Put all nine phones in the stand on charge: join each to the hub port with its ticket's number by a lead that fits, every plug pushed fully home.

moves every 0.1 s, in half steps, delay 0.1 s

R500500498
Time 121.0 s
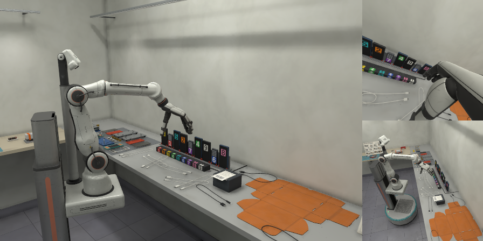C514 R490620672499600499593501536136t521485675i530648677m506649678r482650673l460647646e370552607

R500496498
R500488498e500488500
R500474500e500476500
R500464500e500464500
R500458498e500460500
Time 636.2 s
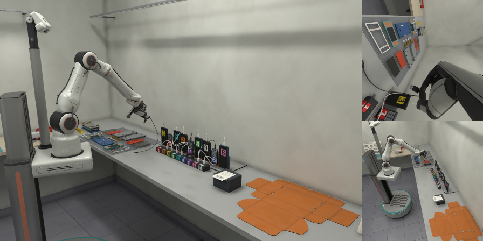C514 R436625778560565548438499579000t524556655i527573657m510563589r486561580l469559572e370514662

R546602535499494468500
R549606527499494468500
R553602504500494472500
R558594481499496480500
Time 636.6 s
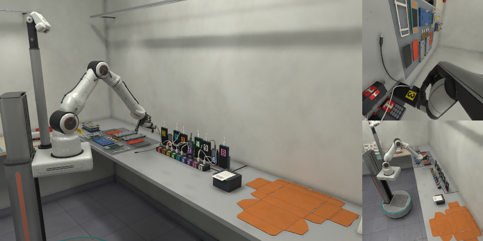C514 R447648786570552549436515576000t524556655i527573657m510563589r486561580l469559572e382528678

R556572469500498488500
R546552468
R531534477
R519520489t501509496i501492495m500501500
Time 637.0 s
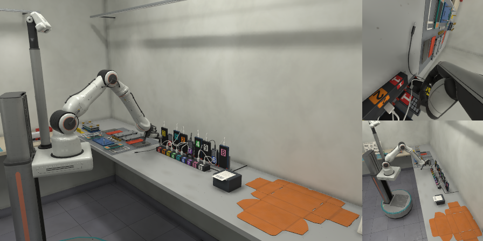C514 R459664781574545550437522574000t524556655i527573657m510563589r486561580l469559572e392540682

R508508497t501508496i501493496
R504504497t501505497i501495497
hold
Rm500500501
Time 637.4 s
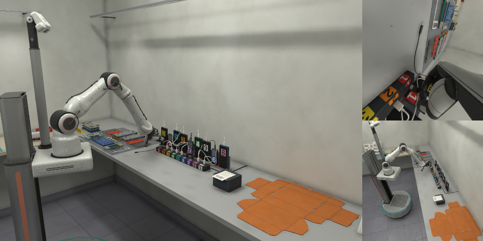C514 R462668780574545550437522574000t524556655i527573657m510564589r486561580l469559572e394543682

hold
hold
hold
hold
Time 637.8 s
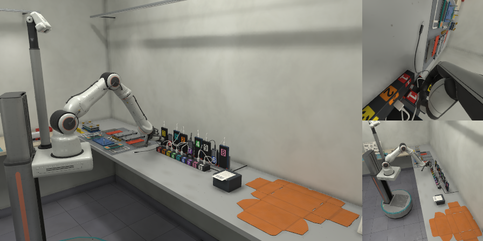C514 R462668780574545550437522574000t524556655i527573657m510564590r486561580l469559572e395543682

hold
R498496498
hold
hold
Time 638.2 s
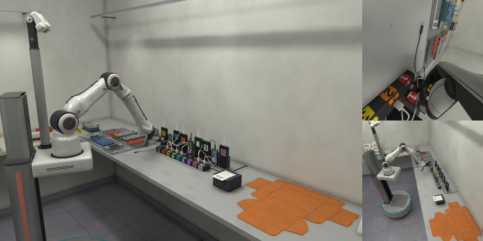C514 R462668780574545550437522574000t524556655i527573657m510564590r486561580l469559572e394543682

hold
hold
hold
R506498499
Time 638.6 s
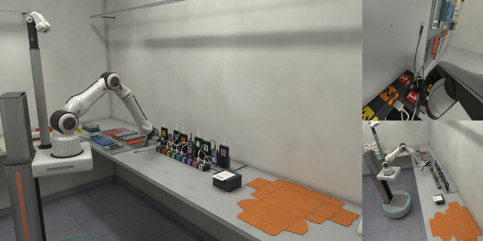C514 R462668780574545550437522574000t524556655i527573657m510564590r486561580l469559572e394543682

R512500500
R510504500
R502506502
R501506504
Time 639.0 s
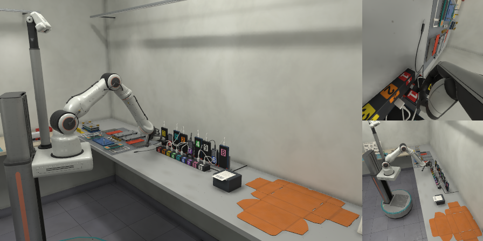C514 R464668781574545550437522574000t524556655i527573657m510564590r486561580l469559572e395544682

R501504504
R500502502
R500498502
R500498502
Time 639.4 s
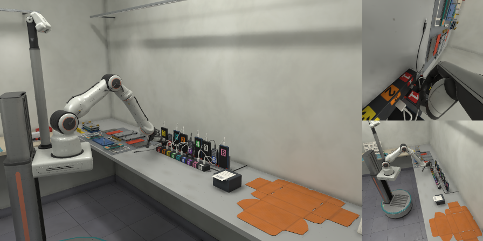C514 R464670782574545550437522574000t524556655i527573657m510564590r486561580l469559572e396546683

R498500498502498498500
R493504491510494488500
R490506485521492478500
R489508481524492474500r499500500l501500501
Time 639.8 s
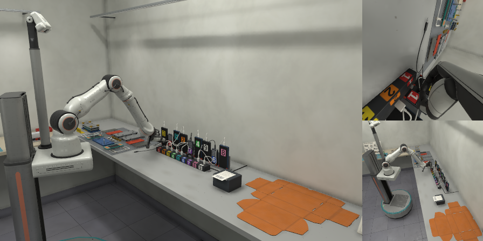C514 R464670782575541553436522574000t524556655i527573657m510564590r486561580l469559572e397547684

R491506481524492474500t501507497i501494497l501500500
R496506485523494490500i501493496
R502504486522498509500t502508496i502492495
R506502487521500517500t502509496i502491495m500500499
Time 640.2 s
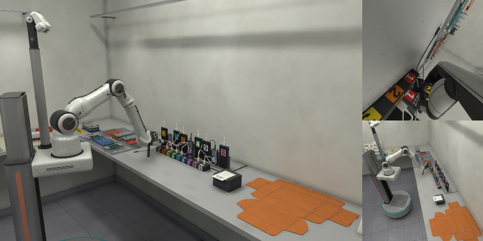C514 R462670780576520562435518574000t524556655i527573657m510564590r485561580l469559572e401554684

R506502489519500517500t502510495i502490494
R505504491512500512500
Rr500500499
hold
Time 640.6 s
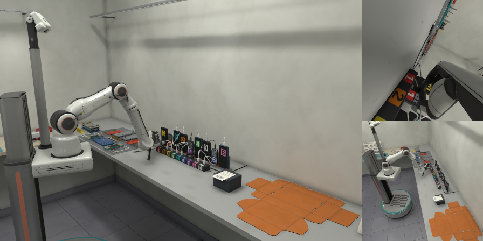C514 R464670778574520565434501575000t524556655i527573657m510564589r485561580l469559572e405558683

hold
R497498496
R499492496
R500488498
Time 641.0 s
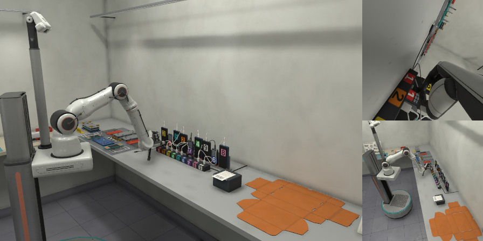C514 R464669778574520564434500575000t524556655i527573657m510564589r485561580l469559572e405558683

R500486498t501507496i501493496r500501499
R498488500492500501500t501505497i501495497
R496490501482502503500m499500501r500501500
R496490503476504504500r500500501
